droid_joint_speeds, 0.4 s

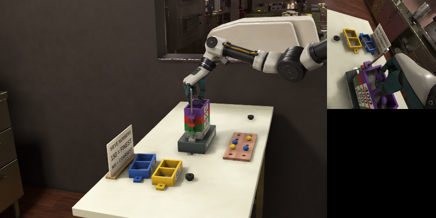R joints 43 39 58 58 -80 -48, 563 -494 948, 2 2 -100, 87 50 2, 9, tips 16 29 124, 16 61 126, 7 45 62, -10 43 55, -22 42 51. Torso joints 394. Base. Camera 485 908 1375, 14 -94 -31, -99 -13 -5

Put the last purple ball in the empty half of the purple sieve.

[0.02, -0.05, -0.16, -0.04, 0.08, -0.12, 1.00, 0.000, 0.000, 0.000, 0.000, 0.000, 0.000, 0.000, 0.000, 0.000, 0.000, 0.000, 0.000, 0.000, 0.000, 0.000, 0.000, 0.000, 0.000, 0.000]
